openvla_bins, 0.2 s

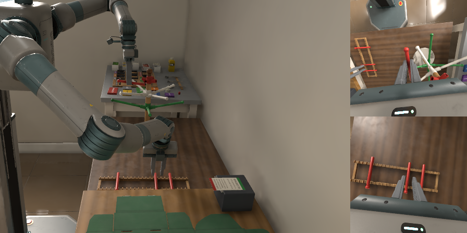R -73 229 1354, -11 73 67, 99 3 12, 25. L -225 -169 1607, -3 93 38, -18 -38 91, 11. Base. Camera 803, 8 -92 -38

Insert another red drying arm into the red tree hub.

128 128 128 128 128 128 49 117 98 162 125 163 147 0 128 128 128
